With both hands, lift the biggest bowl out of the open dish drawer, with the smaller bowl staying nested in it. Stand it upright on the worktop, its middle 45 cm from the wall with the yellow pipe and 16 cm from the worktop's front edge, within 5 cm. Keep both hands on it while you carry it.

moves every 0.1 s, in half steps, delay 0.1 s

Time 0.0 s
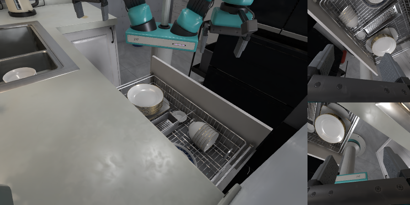C542 R441551427500600500401500516094 L551551366500600499401500517094

hold
R507504495500502500500 L501506497
R519512488500504500500 L503516492498500501500
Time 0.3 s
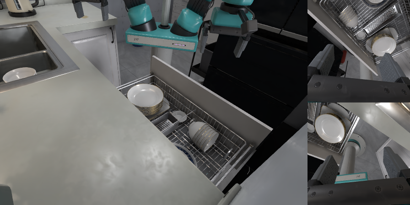C542 R441551426500600500401500517094 L551551366500600499401500517094

R538526476499508498500 L505532485497500503500
R555536465499512496494 L506548478498498505494
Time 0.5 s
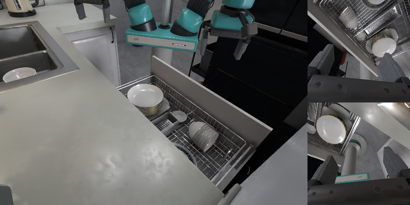C542 R445554424500600499402500520094 L552554364499600498401499517094

R569544457498518494500 L510560472497498508500
R578550452498524494491 L512566470495498509491
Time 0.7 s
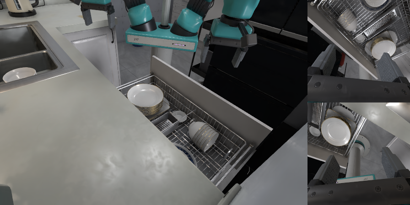C542 R452558419502600499403502526088 L553561361496600497401496516088

R580552451497526493500 L510568470493498509500
R580552451495528493489 L510568470492498512489
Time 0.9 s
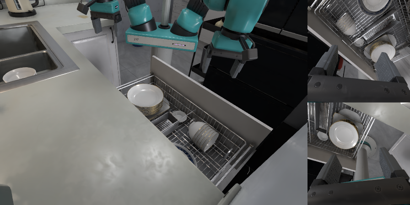C542 R461564414504600498407505535079 L554568358493600495401493516079

R581552450494532491500 L511568468493496514500
R577550450496532491487 L511566468492496512487
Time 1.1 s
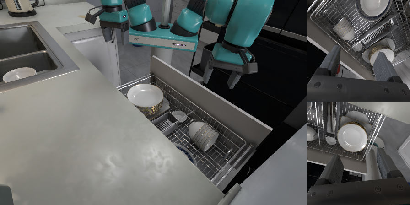C542 R470570408506600495412508546068 L555576354487599492402489515068

R574552449496534491500 L509566468490498513500
R572552448494534491486 L510564470490498513486
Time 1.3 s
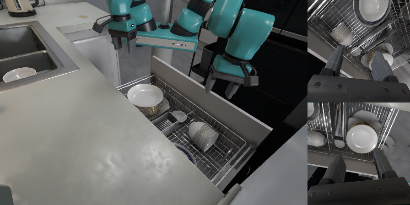C542 R478575403509599493419511557057 L556583351483598488402485514057

R569552447494534491500 L510564470492496512500
R564554444496534491487 L510564470493496514487
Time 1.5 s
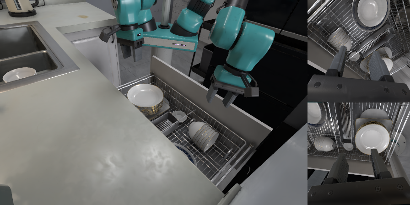C542 R486581397511599490427515567046 L557590347479597485403481513046

R559556442496534491500 L510564470493498514500
R559558438494534491483 L510566470491498514483
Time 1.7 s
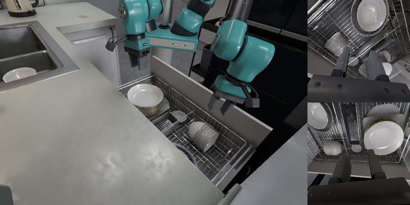C542 R492587390513598488437518575036 L558597344474595483404476513035

R559560438494534491500 L508566471490496513500
R557562437494534491500 L507566469492496512500
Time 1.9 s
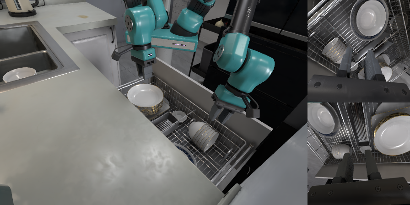C542 R499594384514598484447521582020 L559604341469593479405472513020

R556564435494532491500 L505568470492498512500
R556564435494530491500 L504570473492498512500
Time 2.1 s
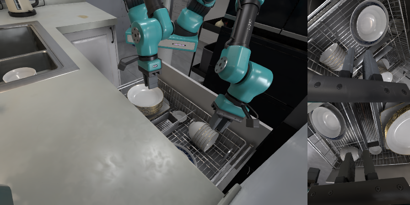C542 R505601376515597481459524588020 L560612337465591476406468513020

R555568437495528493500 L501572476494498511500
R550572441495526493500 L497572477494498511500
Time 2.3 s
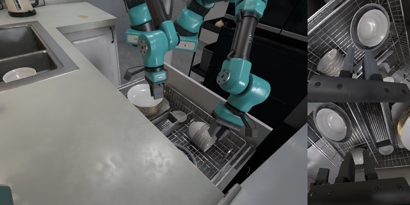C542 R511608370515596478469526591020 L560620335462589474408464513020

R544580448495522493500 L493572481493498509500
R532588457498520494500 L490570485494498507500
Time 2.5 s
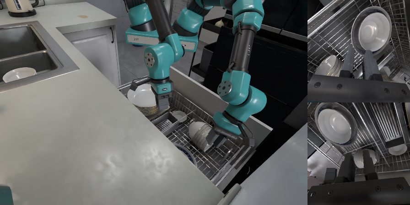C542 R516616364516596475478528593020 L559627332459586471409461513020

R523598467499514496500 L486574486498498505500
R516602474 L486574486
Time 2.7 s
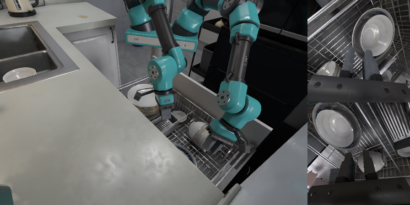C542 R519627360516595474484528595020 L557636331457585470410459513020

R510592483 L487566490
R506580487 L489556494
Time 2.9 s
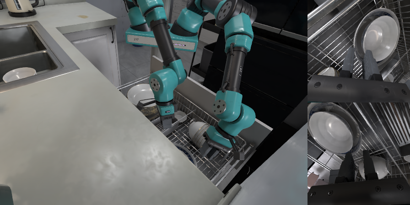C542 R520638358516595474484528595020 L556643329457585470410459513020

R501556491 L491540495
R500540496 L496528495
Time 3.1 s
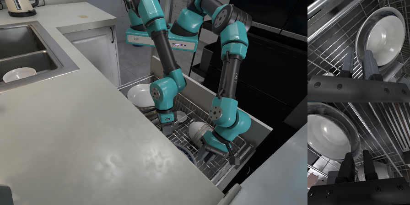C542 R520645357516595474484529595020 L555648329457585470410459513020

R501520497 L499514496
L499504498
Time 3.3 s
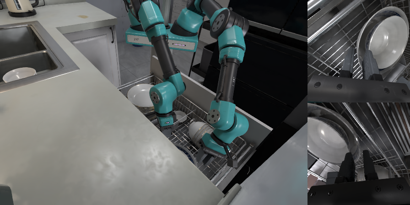C542 R521647357516595474484529594020 L555650328457585470410459513020

hold
R500500500
hold
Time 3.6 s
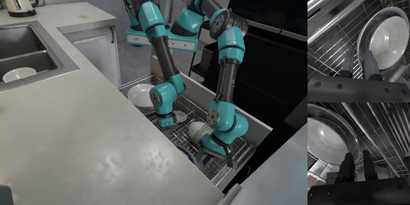C542 R521647357516595473484529594020 L555650328457585470410459513020

R501506497 L497504497500498500500
R502516495 L494512490499496498500
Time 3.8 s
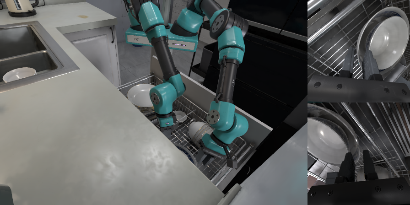C542 R521648357516595473484529594020 L555650328457585470410459512020

R505530491 L489524483499494498500
R506538489500498500500 L484534481499494498500
